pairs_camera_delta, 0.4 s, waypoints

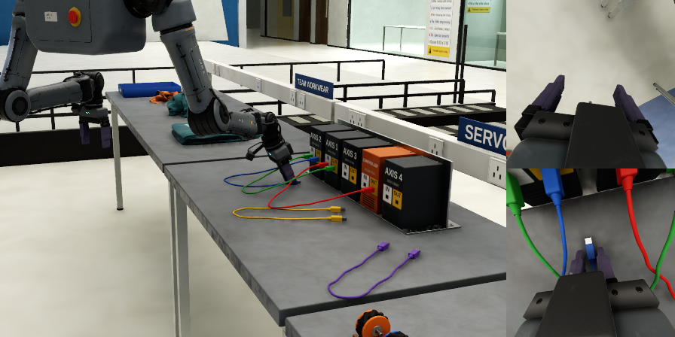R 121 31 2065, 40 84 36, 32 24 -92, 25. L -545 -90 2147, 0 97 26, 82 15 -56, 94. Base. Camera 587, 0 -97 -26

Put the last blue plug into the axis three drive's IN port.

R: position x=+2 y=+6 z=+2 rotation rx=+0.0 ry=+0.3 rz=+0.1 grip=-25 | L: position x=+0 y=+0 z=+0 | base forward=+0 left=+0 turn_left=+0.0
